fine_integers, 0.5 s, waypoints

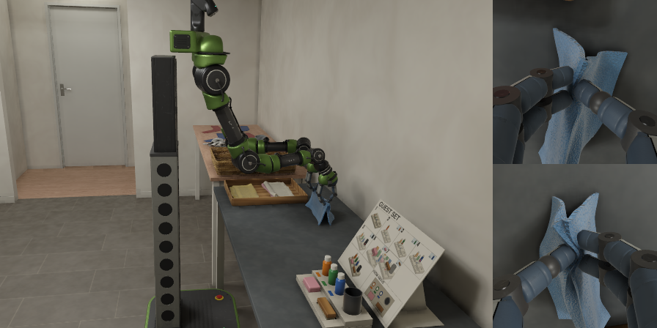R 636 -110 914, 0 1 -100, -99 11 0, 0, tips 0 -8 146, 12 10 147, -12 9 147. L 638 89 915, 1 0 -100, 100 7 1, 0, tips 0 8 146, 12 -9 147, -12 -9 147. Base. Camera -21 -1920 1632, 14 95 -28, 99 -14 3
63612,-10968,91430,-20968,23345,87,28,0,-798,14619,1152,959,14742,-1151,920,14705,63789,8897,91462,21382,22961,143,0,0,782,14630,1152,-865,14747,-1152,-875,14743,0,0,0

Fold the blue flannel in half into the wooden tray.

61335,-10637,97056,-20996,23359,110,0,0,1596,13279,1151,-942,13817,-1152,-923,13856,61463,9189,97065,21406,22979,130,0,0,-1623,13289,1152,1057,13804,-1151,1021,13794,2,0,-2
